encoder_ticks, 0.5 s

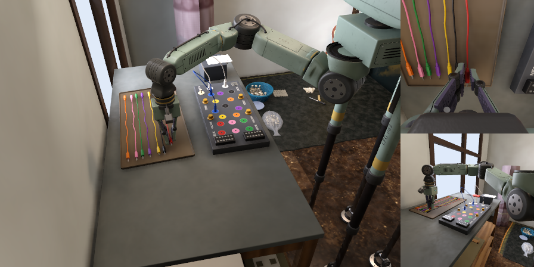R joints 50 106 -94 89 106 -86 125, 782 -52 55, 0 0 -100, -100 -5 0, 11. Torso joints 577. Base. Camera 782 781 728, -10 -77 -63, -98 17 -5
2620,3258,975,3059,3258,1069,3467,11,577,0,0,2048

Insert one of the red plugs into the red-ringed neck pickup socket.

2623,3260,979,3075,3248,1063,3429,8,578,0,0,2048
